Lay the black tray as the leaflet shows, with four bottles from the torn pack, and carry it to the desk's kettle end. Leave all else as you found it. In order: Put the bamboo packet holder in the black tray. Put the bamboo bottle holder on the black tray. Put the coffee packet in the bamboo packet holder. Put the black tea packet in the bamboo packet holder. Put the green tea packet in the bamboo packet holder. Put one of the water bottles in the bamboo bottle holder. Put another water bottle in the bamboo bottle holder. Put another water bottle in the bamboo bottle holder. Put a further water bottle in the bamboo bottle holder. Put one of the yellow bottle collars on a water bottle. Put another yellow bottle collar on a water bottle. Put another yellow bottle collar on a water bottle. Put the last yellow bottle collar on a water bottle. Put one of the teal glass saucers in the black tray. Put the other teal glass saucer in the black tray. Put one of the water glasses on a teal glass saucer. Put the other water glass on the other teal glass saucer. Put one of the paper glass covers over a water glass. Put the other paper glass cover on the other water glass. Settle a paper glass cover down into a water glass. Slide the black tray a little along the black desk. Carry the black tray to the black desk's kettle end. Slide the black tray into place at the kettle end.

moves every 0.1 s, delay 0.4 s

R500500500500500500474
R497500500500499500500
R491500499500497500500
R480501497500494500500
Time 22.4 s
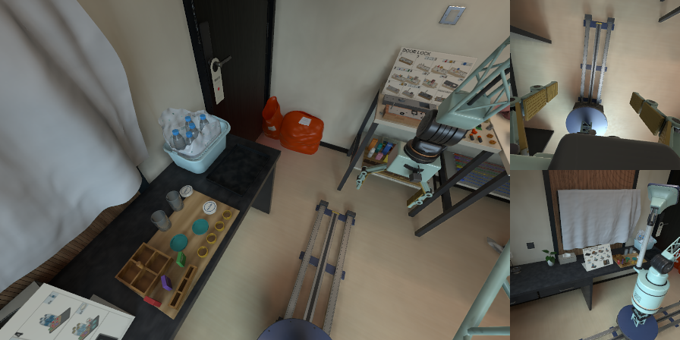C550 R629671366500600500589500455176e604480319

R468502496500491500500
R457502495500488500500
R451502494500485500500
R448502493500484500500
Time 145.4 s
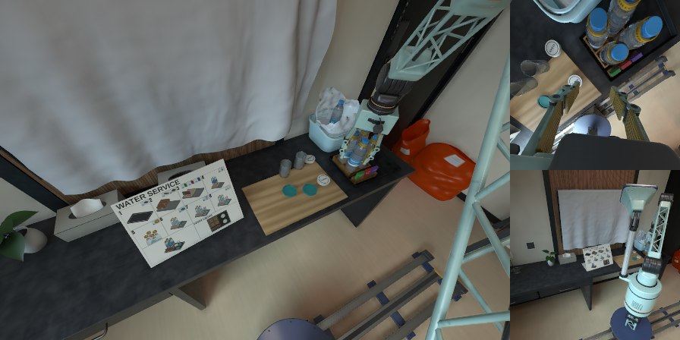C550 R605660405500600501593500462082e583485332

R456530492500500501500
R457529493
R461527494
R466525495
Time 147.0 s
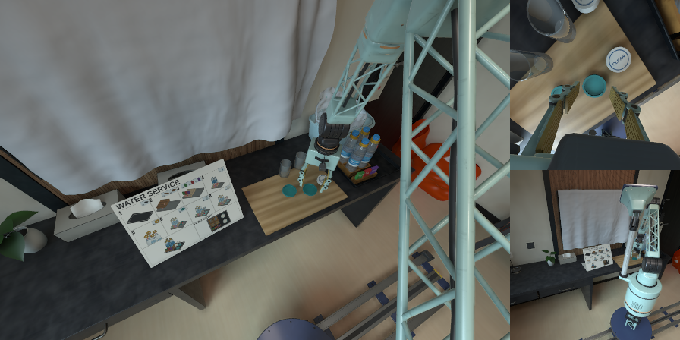C550 R567690394500600500593500462082e563498347

hold
R500500500
R500500500500500500485
hold
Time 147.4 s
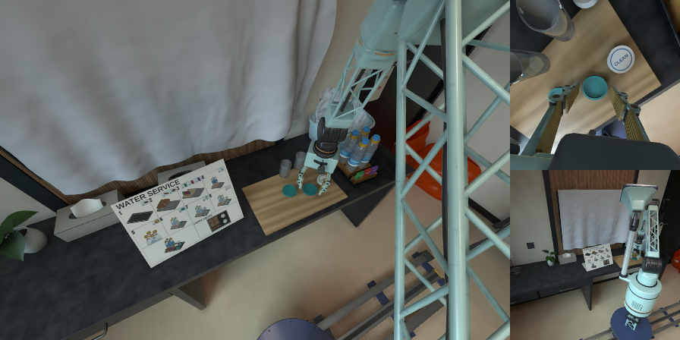C550 R566696394500600500593500462082e563502350

hold
hold
hold
R500500500500500500497
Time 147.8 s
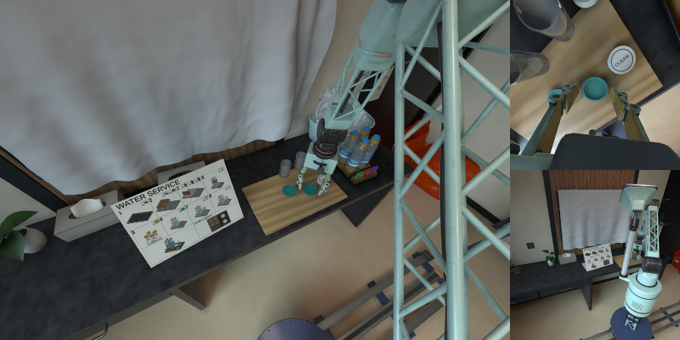C550 R567696394500600500593500462082e563502350

hold
hold
R500500500500500500496
R500500500500500500490
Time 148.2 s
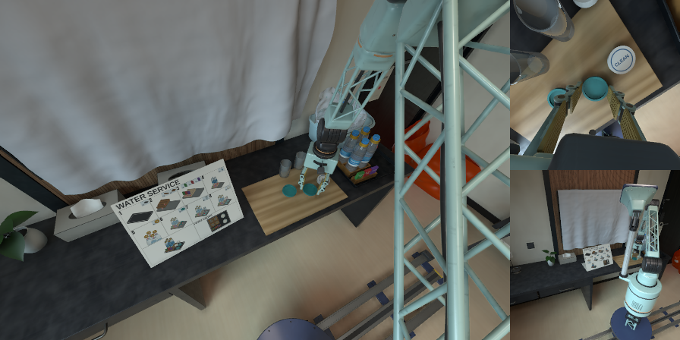C550 R567696394500600500593500462067e563502350

hold
hold
R500494500500500500510
R500486500
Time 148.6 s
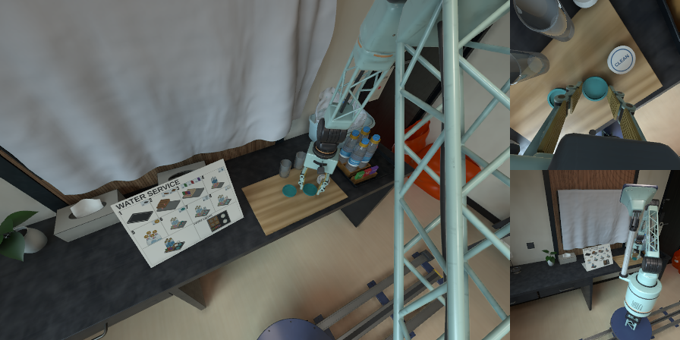C550 R567696394500600500593500462066e563502350

R501472500500500500490
R502460502500500500489
R505453503
R505468503
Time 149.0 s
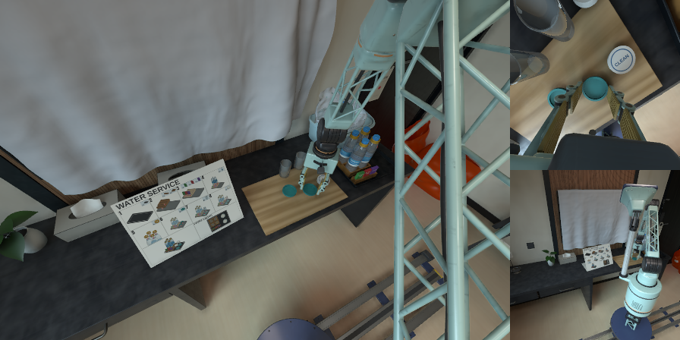C550 R567694394500600500593500462071e563500349

R503489502
hold
R500501500
hold
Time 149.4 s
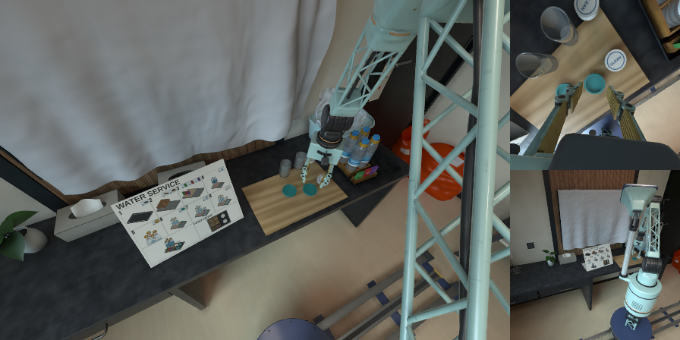C550 R568678395500600501593500462066e563488339

R499502500500500500515
R498507499
R497514498
R496524497
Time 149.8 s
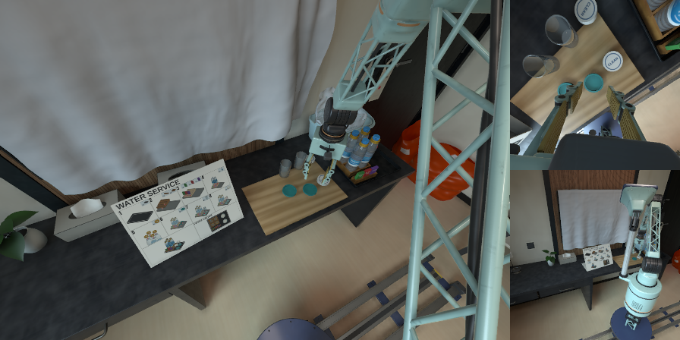C550 R568677395500600500593500462066e563488339

R496529498
R498525499
R499515499
R500507499
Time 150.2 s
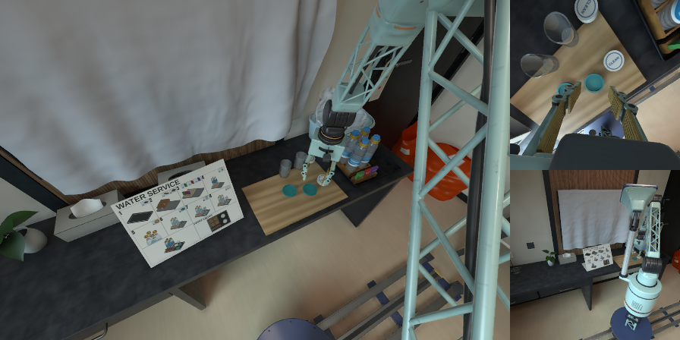C550 R567681395500600500593500462081e563492343

hold
R500500500
hold
hold
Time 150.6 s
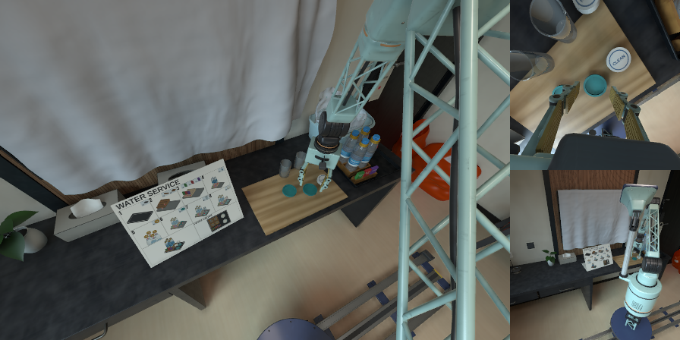C550 R566690394500600500593500462081e563497347

hold
R500506500
R500511500
R500514500
R500513500
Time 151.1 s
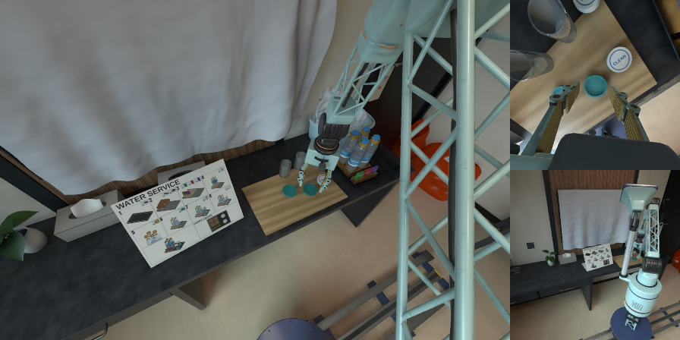C550 R566690394500600500593500462081e563497347

R500508501
hold
hold
R500500500500500500486
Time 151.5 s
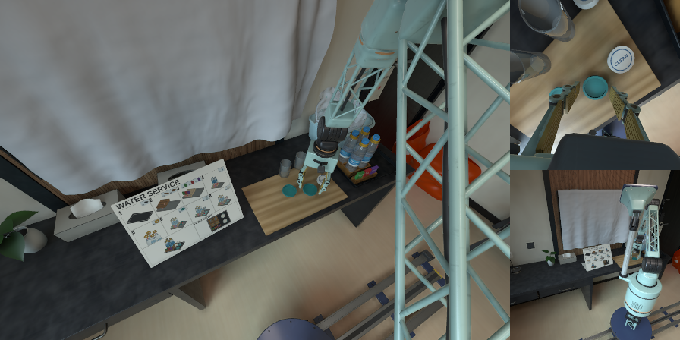C550 R566695394500600500593500462081e563501350

hold
hold
hold
hold
R500500500500500500497
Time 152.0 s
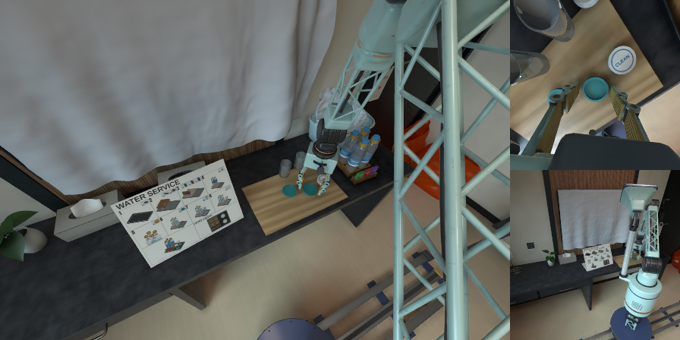C550 R566696394500600500593500462081e563502351

hold
hold
R500500500500500500496
R500500500500500500509
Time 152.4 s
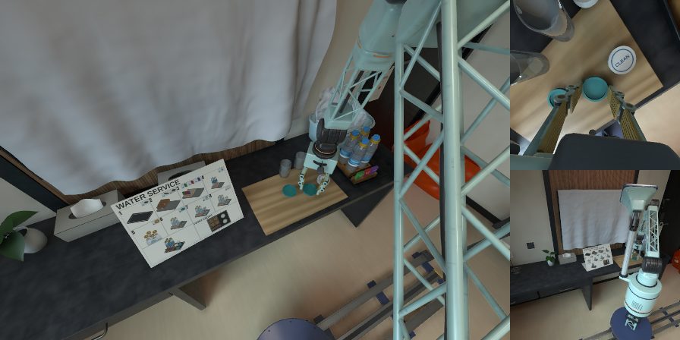C550 R566696394500600500593500462067e563502350

R500500500500500500490
hold
hold
hold
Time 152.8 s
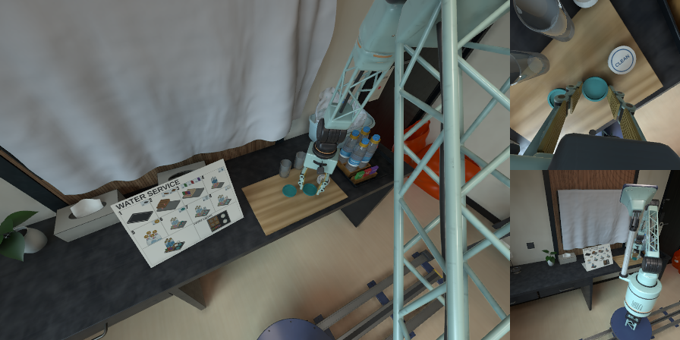C550 R566696394500600500593500462066e563502350

R500500500500500500510
hold
hold
R500494500500500500490
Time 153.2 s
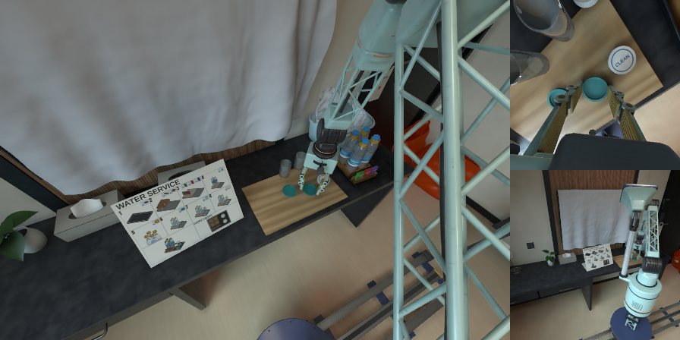C550 R566696394500600500593500462066e563502350

R500486500500500500490
R501471500
R501469501
R501481500
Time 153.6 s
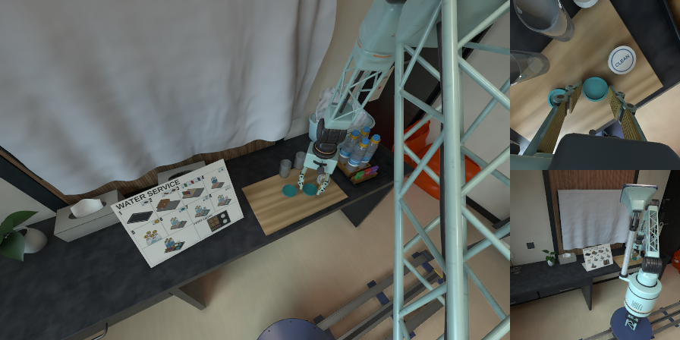C550 R566696394500600500593500462076e563501350

hold
hold
hold
R500500500500500500516
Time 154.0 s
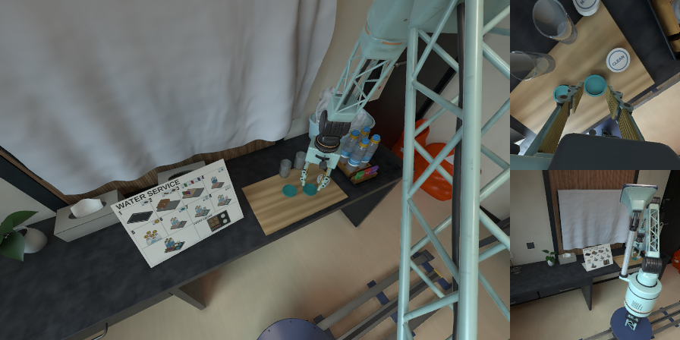C550 R567685395500600501593500462066e563494344

hold
hold
hold
hold
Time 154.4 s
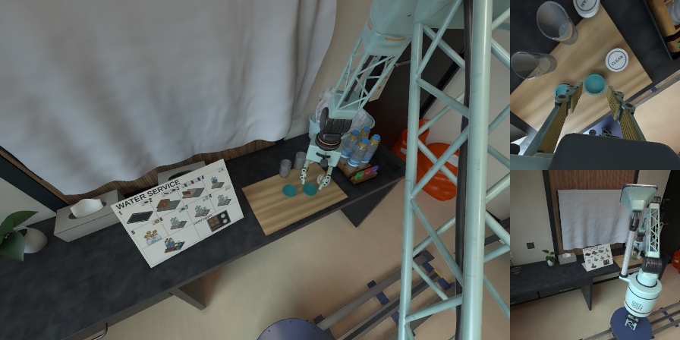C550 R567685394500600500593500462070e563494344

R500505500
R499512499
R499520499
R499525499
R500522500
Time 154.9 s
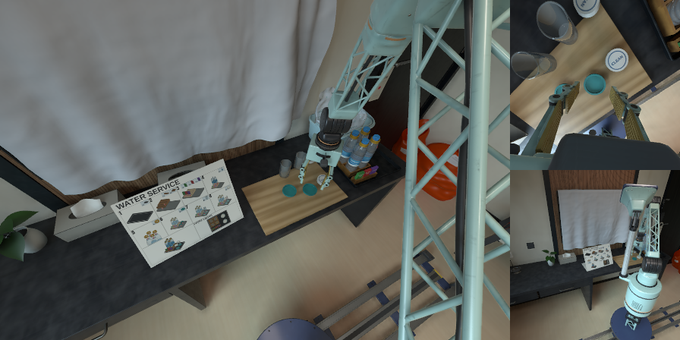C550 R567685394500600500593500462082e563494344

R500515499
R500507500
hold
hold
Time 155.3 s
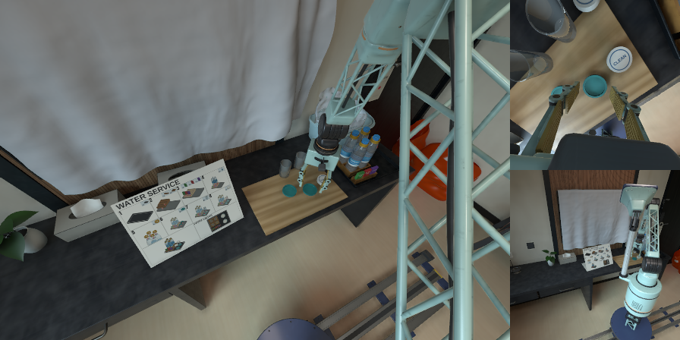C550 R566694394500600500593500462082e563501350

R500500500500500500483
R500500500
hold
hold
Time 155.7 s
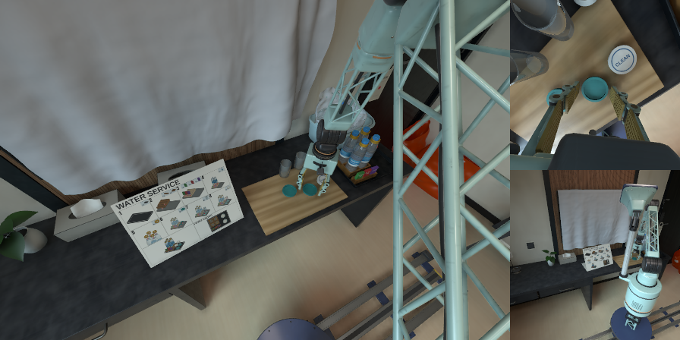C550 R566697394500600500593500462082e563502351

hold
hold
hold
R500501500500500500496
